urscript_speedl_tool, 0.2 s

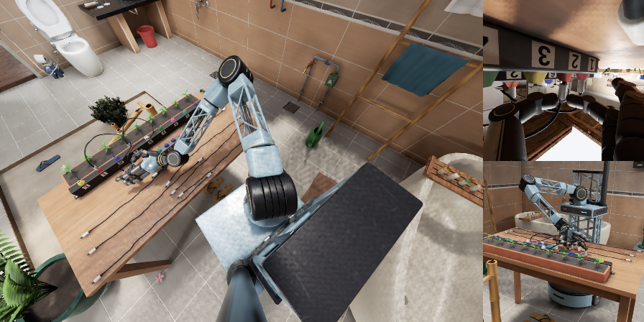R -585 750 404, -97 22 -1, 1 1 -100, 13, tips 0 -21 158, 30 96 176, 0 15 162, -30 96 175. Base. Camera 830, 0 87 49, 100 0 0

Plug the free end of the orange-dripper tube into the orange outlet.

speedl(in_tool([-0.012, -0.004, 0.000, 0.00, 0.00, 0.00]), a=5)
rq_move(210)
set_thumb([0.000, -0.006, 0.000])
set_index([0.000, 0.042, -0.028])
set_middle([0.000, 0.005, -0.001])
set_ring([0.000, 0.043, -0.023])
set_base([0.000, 0.000, 0.00])
